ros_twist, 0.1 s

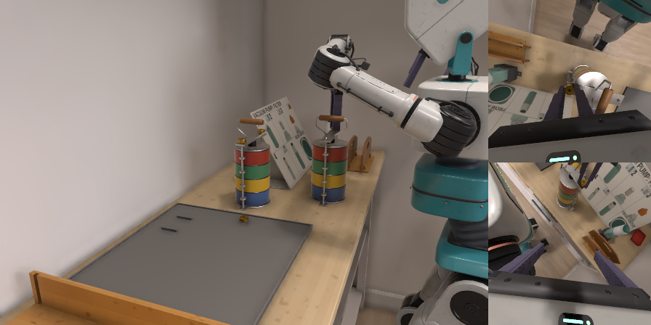R 197 -265 1198, 34 20 -92, 78 -61 15, 128. L 415 -54 1089, 0 0 -100, -55 84 0, 25. Base. Camera -53 1204 1376, 53 -80 -30, -84 -55 -2

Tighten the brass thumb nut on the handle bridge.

right_twist: {linear: {x: 0.000, y: 0.000, z: 0.000}, angular: {x: 0.00, y: 0.00, z: 0.00}}
right_gripper: {position: 0.128}
left_twist: {linear: {x: 0.000, y: -0.001, z: 0.000}, angular: {x: 0.05, y: 0.04, z: -2.01}}
left_gripper: {position: 0.000}
cmd_vel: {linear: {x: 0.000, y: 0.000}, angular: {z: 0.00}}
